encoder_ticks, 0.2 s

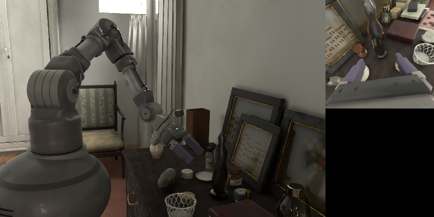R joints -18 58 -40 127 -95 20 1, 379 -283 132, 0 -80 -60, -100 0 0, 88. Torso joints 193. Camera -536 -672 486, 85 48 -19, 49 -87 1
1838,2706,1597,3490,965,2279,2057,88,193

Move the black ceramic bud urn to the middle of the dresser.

done
